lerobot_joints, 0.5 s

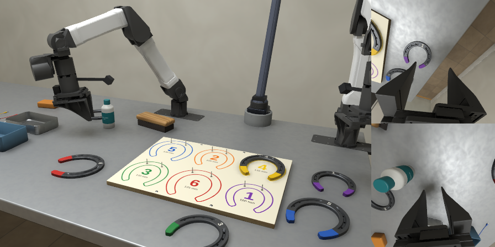R joints -32 33 75 77 87 27, 377 -461 55, -5 10 -99, 86 51 1, 37. L joints -7 -2 110 68 91 14, 295 320 93, 7 2 -100, -35 94 0, 75. Camera 1122 270 404, -83 -42 -35, -46 89 1
{"right_j1.pos": -31.7, "right_j2.pos": 33.4, "right_j3.pos": 75.1, "right_j4.pos": 77.2, "right_j5.pos": 86.7, "right_j6.pos": 27.1, "right_grip.pos": 50, "left_j1.pos": -6.7, "left_j2.pos": -2.4, "left_j3.pos": 110.0, "left_j4.pos": 68.3, "left_j5.pos": 90.9, "left_j6.pos": 13.9, "left_grip.pos": 100}

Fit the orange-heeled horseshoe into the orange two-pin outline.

{"right_j1.pos": -51.0, "right_j2.pos": 33.4, "right_j3.pos": 77.0, "right_j4.pos": 77.3, "right_j5.pos": 86.1, "right_j6.pos": 23.4, "right_grip.pos": 54, "left_j1.pos": -6.7, "left_j2.pos": -2.4, "left_j3.pos": 110.0, "left_j4.pos": 68.3, "left_j5.pos": 90.9, "left_j6.pos": 13.9, "left_grip.pos": 100}
